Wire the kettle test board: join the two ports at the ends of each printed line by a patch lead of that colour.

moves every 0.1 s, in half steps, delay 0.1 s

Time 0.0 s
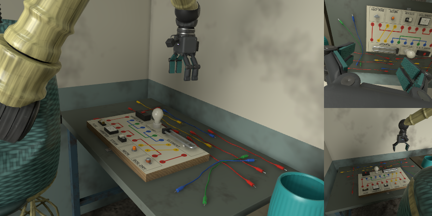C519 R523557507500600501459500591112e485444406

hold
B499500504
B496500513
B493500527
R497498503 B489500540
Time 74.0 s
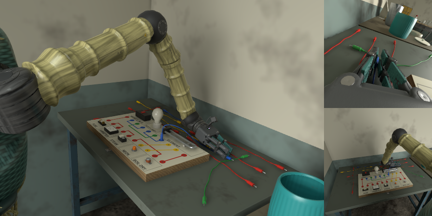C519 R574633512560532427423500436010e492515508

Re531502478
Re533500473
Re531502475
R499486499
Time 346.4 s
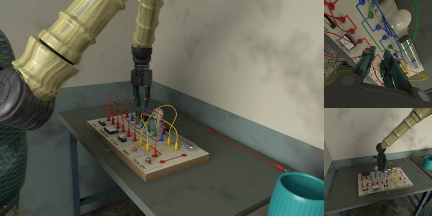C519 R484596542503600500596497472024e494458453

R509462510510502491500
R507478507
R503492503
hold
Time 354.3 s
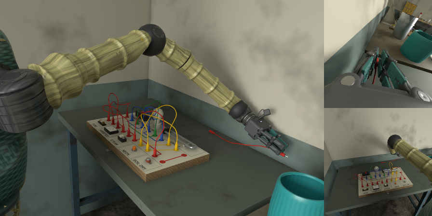C519 R620615494555539426420500440010e492524515

R472388472523530514500
R472390472523530514500
R472390472525532513500
R473390473525532510500
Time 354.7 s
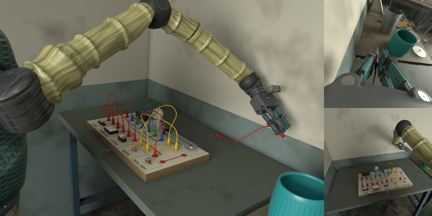C519 R614592488535557425409501458010e495499501

R472390472525530510500
R463394468526530509500
R453400462527532506500
R439414453528534504500
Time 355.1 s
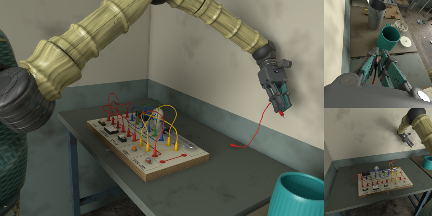C519 R608569482515572433402500479010e495480484

R427428445530534503500
R416446439528534502500
R407464441530532500500
R398490455531534499500
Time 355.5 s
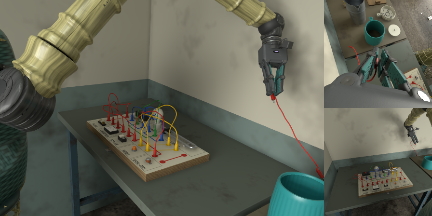C519 R593554471499585448400501503010e487460467

R394514472531538496500
R401542497530538495500
R408562520529534493500
R417576534527532492500
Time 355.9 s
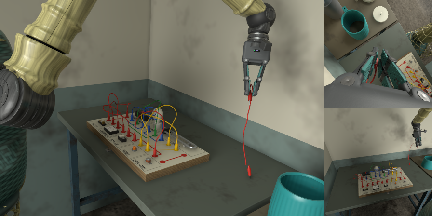C519 R572556465492595470404501528010e475446452

R423580540526530490500
R427580541526528487500
R428580543525528486500
R428580543525530486500
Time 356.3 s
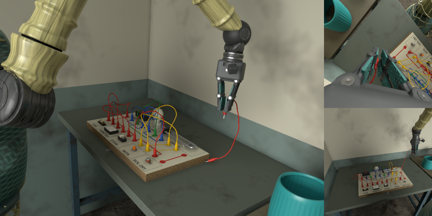C519 R555573473495599490413501549010e469442449

R428580543522530486500
R427580541521528484500
R427580541521528481500
R430580541520528480500
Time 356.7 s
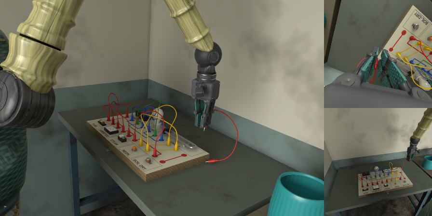C519 R540591482506600506425500567010e466441450

R433580539518528481500
R446578535515524484500
R462574529512518486500
R483564520506510492500
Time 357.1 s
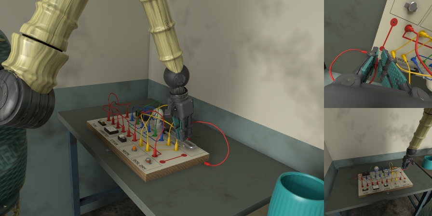C519 R527608490522596516440500580010e470444455

R499552514
R504530507
hold
hold
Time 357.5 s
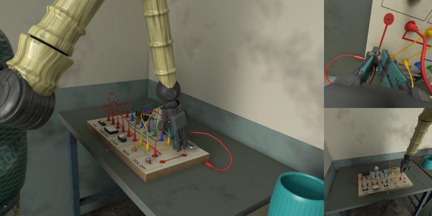C519 R525619493526595517444500583010e479451459

hold
hold
hold
hold
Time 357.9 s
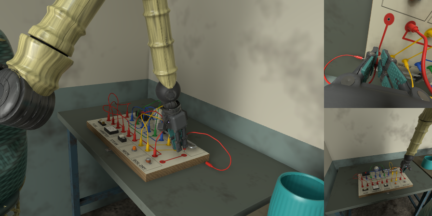C519 R525619493526595517444500583010e480451459

hold
R503506503
R504512504
R503516503
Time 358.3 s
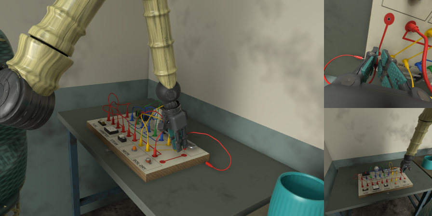C519 R525620494526595517444500583010e480451459

R501514501
R500512500
R500510500
hold
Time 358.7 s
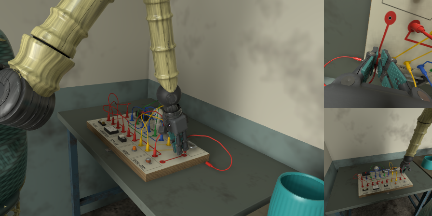C519 R526623494526595517444500583011e483454460

R500504500
hold
hold
hold
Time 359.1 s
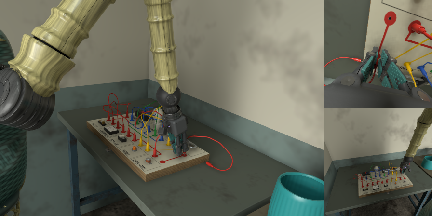C519 R526624494526595518444500583010e484454460

hold
R500506500
R500512500
R500514500499500501500
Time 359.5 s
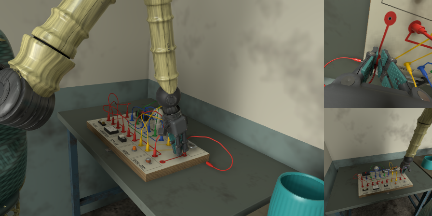C519 R526624494526595518444500583010e484454460

R501516501
R501518501498500504500
R501522501
hold
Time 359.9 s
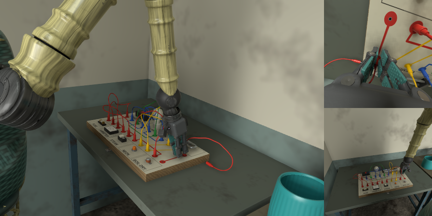C519 R526626494526595517444500583010e486456461

hold
R501508501
R500504500499500501500
R500500500500500500500
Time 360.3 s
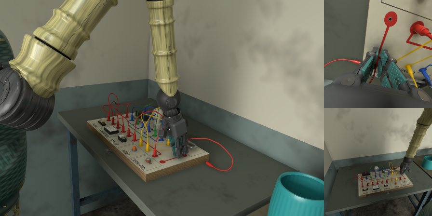C519 R526626494526595517444500583010e487456461

R500498500501500499513
R500496500
hold
hold
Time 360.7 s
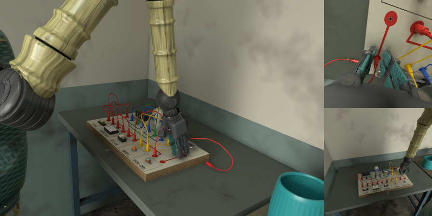C519 R526626494526595518444500583024e487456460

hold
hold
R490480495495500507500
R482458489491500514500
R473436484485500519500
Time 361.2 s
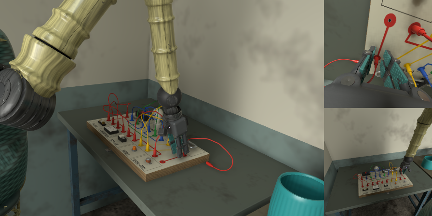C519 R525623493523596516444500583024e484455460

R470426481483500523500e388460534
R474430483483502523500
R481442485486502520500
R491466490491502514500
